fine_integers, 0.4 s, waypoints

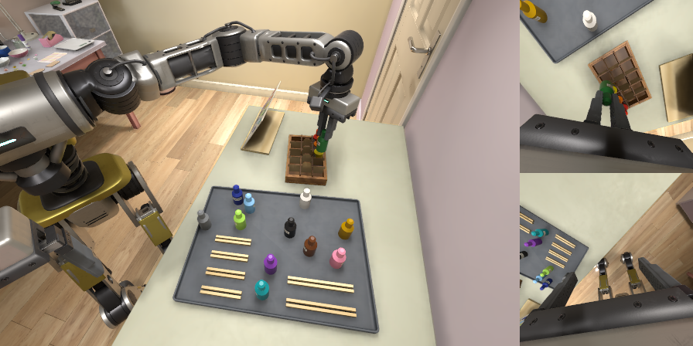R 403 16 267, 0 0 -100, 0 -100 0, 110. L 331 611 151, -1 0 -100, -100 -2 1, 15. Base. Camera 623 184 560, -54 38 -75, 62 79 -4
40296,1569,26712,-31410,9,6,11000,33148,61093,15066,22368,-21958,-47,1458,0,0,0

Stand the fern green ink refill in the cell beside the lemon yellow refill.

40297,1559,26713,-31411,8,3,11000,33151,61080,12016,22349,-22022,-74,33,5,4,-2
